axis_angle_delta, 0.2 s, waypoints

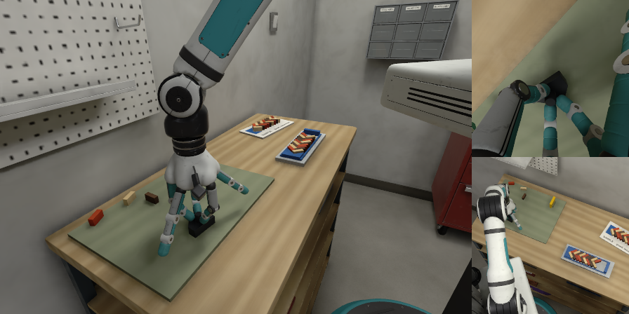R 167 589 865, 0 0 -100, 77 64 -1, 15, tips 0 -15 147, 113 -37 129, 9 13 147, -9 13 147, -112 -36 130. Base. Camera -266 585 1207, 88 -16 -45, -20 -98 -3

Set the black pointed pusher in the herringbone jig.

position: 0.0 -0.1 -0.2; rotation: 0.22 -0.06 0.97 0.6; gripper: 0.0; thumb: 0.0 0.4 0.0; index: 0.0 0.0 0.0; middle: -0.3 -0.4 0.0; ring: 0.2 -0.3 0.0; little: 0.0 0.0 0.0
base: 0.0 0.0 0.0
